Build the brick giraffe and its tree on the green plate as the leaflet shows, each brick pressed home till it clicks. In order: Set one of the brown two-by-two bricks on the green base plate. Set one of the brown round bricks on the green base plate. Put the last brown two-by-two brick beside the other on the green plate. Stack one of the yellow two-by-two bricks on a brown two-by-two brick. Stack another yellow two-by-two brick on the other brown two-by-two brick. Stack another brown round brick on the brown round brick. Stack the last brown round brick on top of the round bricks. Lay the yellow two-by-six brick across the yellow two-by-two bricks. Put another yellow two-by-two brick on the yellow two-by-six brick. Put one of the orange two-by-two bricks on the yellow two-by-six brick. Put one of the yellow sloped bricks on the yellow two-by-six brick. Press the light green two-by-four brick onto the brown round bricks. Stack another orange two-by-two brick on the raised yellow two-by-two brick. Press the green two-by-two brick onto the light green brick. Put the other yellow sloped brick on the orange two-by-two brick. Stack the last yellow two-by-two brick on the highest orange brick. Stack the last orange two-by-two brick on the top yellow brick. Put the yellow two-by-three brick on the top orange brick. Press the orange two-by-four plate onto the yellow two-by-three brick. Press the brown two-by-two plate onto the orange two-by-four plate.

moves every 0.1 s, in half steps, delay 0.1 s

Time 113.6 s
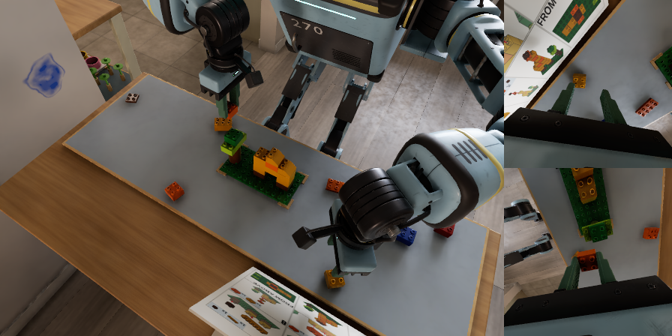C555 R489628376500600501443501418031e434570434 L540647297500600501500499600048e608588332

R565492429497496500500 L507540482497484500500
R559500437499494502500 L502528494499490502500
R548508449500494500500e554506454 L500512500500494500500
R535516462498496499500e539506470
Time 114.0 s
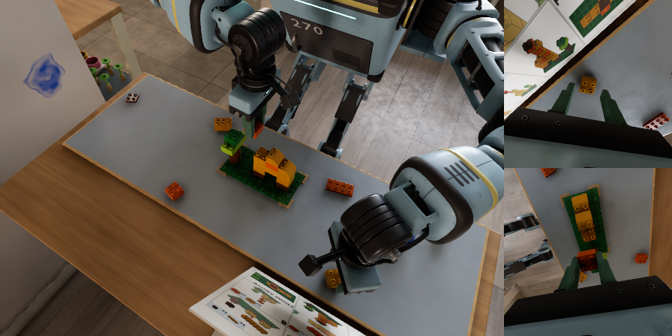C555 R503627361500600501446501416031e448571419 L541655294500600500489500599048e607592332

R518522479
R505522494
R500514500500498500500
hold
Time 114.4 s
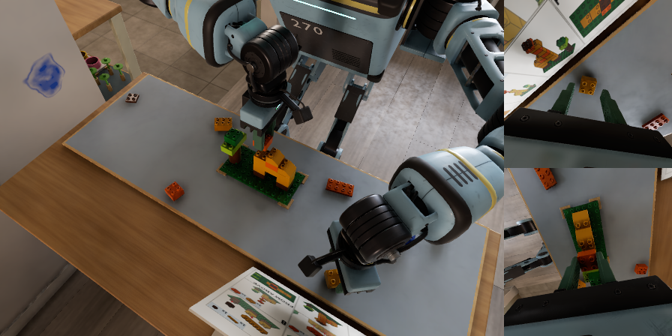C555 R507632358500600500447500415031e454573414 L541655294500600500489500599048e607592332

R500500500
hold
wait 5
R500516500496500499500 L501512498
R502530501491500498500 L503524500500498500500
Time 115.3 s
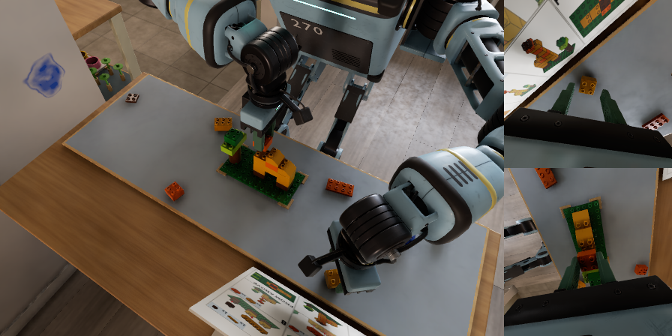C555 R507632357500600500448500415031e454573414 L541655294500600500489500599048e607592332

R502530501491500498500 L502528501
R502522501491500498500 L500526500
R501516498 L500522500
R501512496 L500514500500500500460e497500500
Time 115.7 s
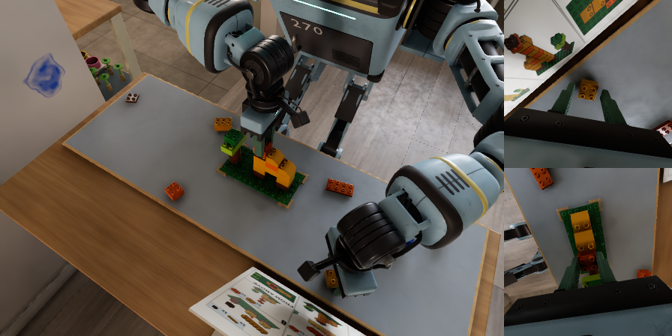C555 R507638358502600493448495415031e451576415 L541661294500600500488500599048e607595333

R502508494 L498506499500500500460
R502508494 L500500500500500500460
R501506496502500501500
R501508496504500501500
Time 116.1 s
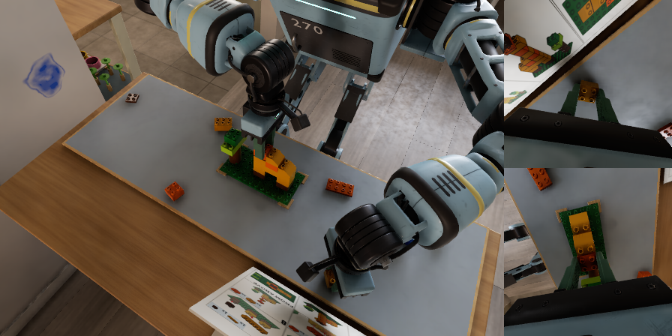C555 R507639357502600494448495415031e452577415 L541662294500600500488500599030e607595333

R501516498507500501500 L500502497
R501524498509500502500
R501522498507500501500
R500522500 L500498500
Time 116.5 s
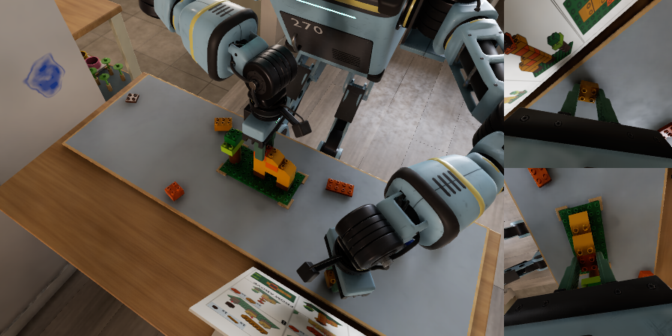C555 R507640357500600500448500415031e454578413 L541662294500600500488500599030e607595333

L498488499
L500476497
L501464498
L500458500
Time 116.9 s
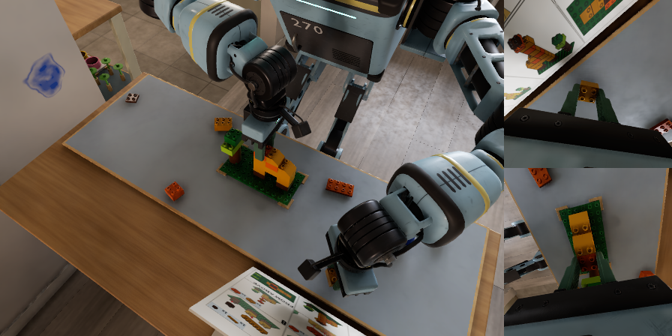C555 R507640357500600500448500415031e454578413 L542658294500600500488500599030e607594333

L498472499
hold
L500500497
hold
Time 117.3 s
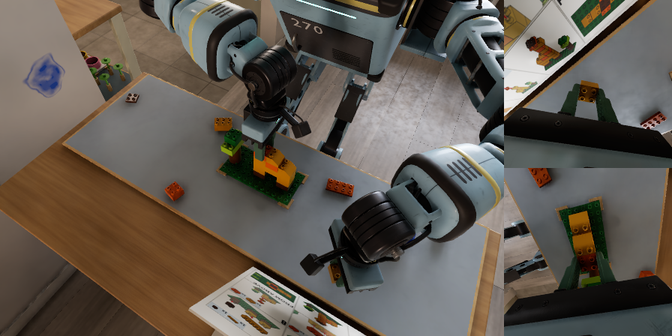C555 R507640357500600500448500415031e454578413 L541653294500600500488500599030e607592332

hold
hold
L500504497
L498504496
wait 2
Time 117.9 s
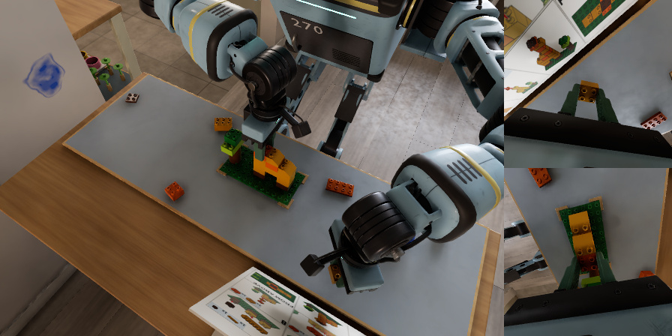C555 R507640357500600500448500415031e454578413 L541653293500600500488500599030e607592332

hold
R500510500
R500502500500500500510e504490498
R500500500e504490498
Re501500498
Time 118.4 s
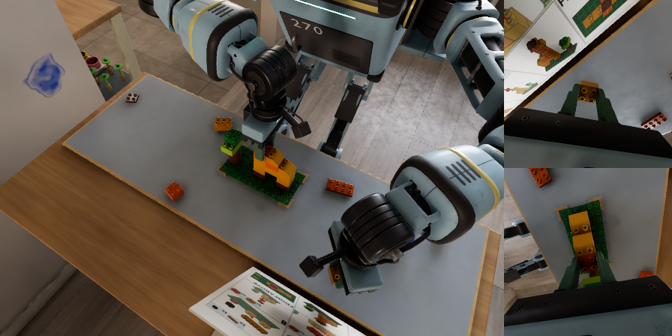C555 R507640357500600500448500415038e455577413 L541653293500600500488500599030e607592332

hold
R500496500 L499498502500502500500
R500484500 L495494512500508500500
R494470498500502500508 L489488522500516500500e500488500
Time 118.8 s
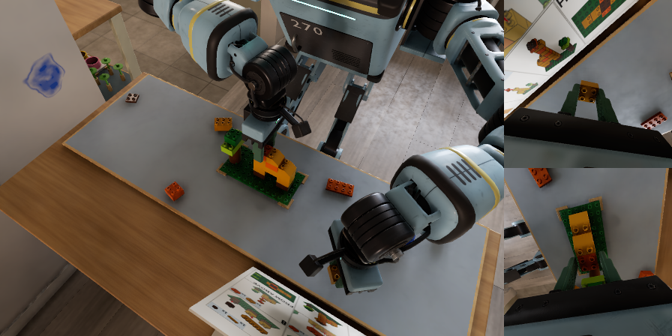C555 R507639357500600500448500415041e454577413 L541653294500600500489500599030e607592332

R472466492500506500500 L482482534500518500500e502484501
R448470487500508500500 L474476546500518500500e497486500
R423484482500508500500 L467472561500520500500e493488499
R406498478502510501500 L462464570500520500500e487484500
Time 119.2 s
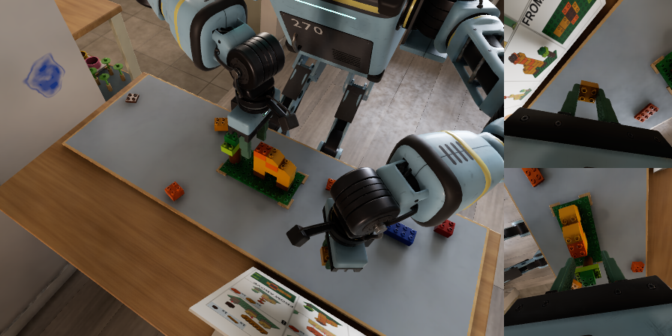C555 R499632355500600500444500417049e452574415 L536648302500600500503500600030e607589332

R399510477502510501500 L458462577500520500500e483480501
R397518476500510500500 L456462580502520501500e477476502
R399530474500510500500 L457462582503518500500
R403538475499508502500 L457464582501518498500
